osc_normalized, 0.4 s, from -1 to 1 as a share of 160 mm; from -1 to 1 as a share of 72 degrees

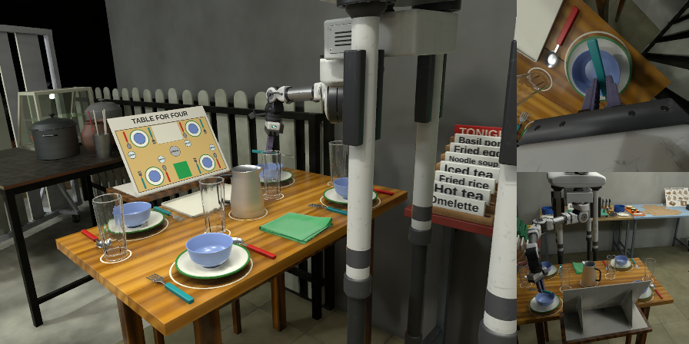R 817 -318 864, 11 14 -98, 76 -65 0, 13. Base. Camera -292 831 1216, 69 -67 -27, -71 -70 -5

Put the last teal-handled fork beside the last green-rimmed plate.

[0.042, -0.539, -0.256, 0.023, -0.038, -0.533, 1.00, 0.000, 0.000, 0.000]
